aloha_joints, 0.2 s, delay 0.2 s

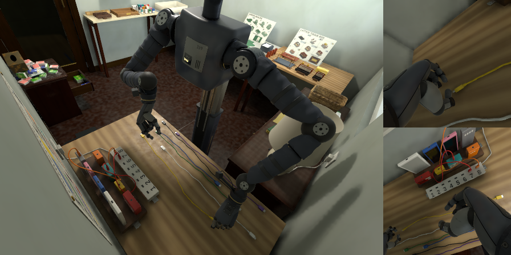R joints 37 17 -60 121 34 -94 137, 400 78 260, -6 80 -60, 57 -47 -67, 15, tips 15 26 124, 15 68 125, 6 43 74, -10 40 66, -22 39 60. L joints 9 78 -62 97 0 -22 92, 383 474 40, -1 0 -100, -99 -15 1, 8, tips 18 -31 106, 18 -63 108, 6 -44 74, -10 -40 66, -21 -39 60. Torso joints 885. Base. Camera 708 497 856, -56 -42 -72, -69 71 12
[0.157, 1.368, -1.080, 1.689, -0.008, -0.387, 1.606, 0.08, 0.018, -0.031, 0.106, 0.018, -0.063, 0.108, 0.006, -0.044, 0.074, -0.010, -0.040, 0.066, -0.021, -0.039, 0.060, 0.638, 0.296, -1.041, 2.117, 0.588, -1.641, 2.386, 0.16, 0.015, 0.026, 0.124, 0.015, 0.068, 0.125, 0.006, 0.043, 0.074, -0.010, 0.040, 0.066, -0.022, 0.039, 0.060, 0.885, 0.000, 0.000, 0.000]

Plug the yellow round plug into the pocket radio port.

[0.150, 1.354, -1.076, 1.678, -0.023, -0.389, 1.613, 0.08, 0.018, -0.030, 0.106, 0.018, -0.063, 0.108, 0.006, -0.044, 0.074, -0.010, -0.040, 0.066, -0.021, -0.039, 0.060, 0.636, 0.290, -1.040, 2.118, 0.591, -1.643, 2.392, 0.16, 0.016, 0.025, 0.124, 0.016, 0.068, 0.125, 0.006, 0.044, 0.075, -0.010, 0.041, 0.066, -0.021, 0.039, 0.059, 0.885, 0.000, 0.000, 0.000]
